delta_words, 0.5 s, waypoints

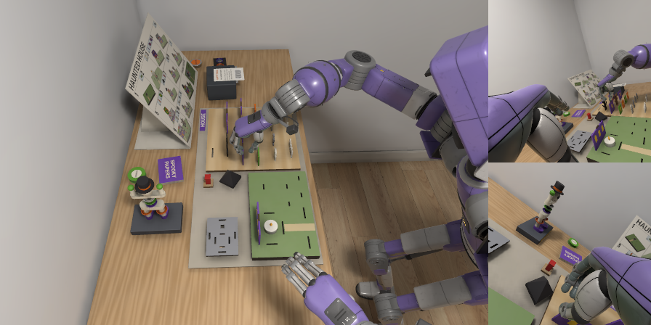R 7 768 660, -7 100 1, -100 -7 -2, 14, tips 15 32 124, 23 61 125, 6 61 125, -10 40 66. L 141 657 231, -10 82 57, 68 47 -56, 96, tips 15 12 123, 21 -106 124, 4 -106 125, -13 -107 122. Base. Camera 887, 0 78 62, 100 0 0

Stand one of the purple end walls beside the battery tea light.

R left 8 down 19 away 53 cw 1 tipright 1 open 1t500500500i500500500m500500500r500500500 L right 0 B500500500
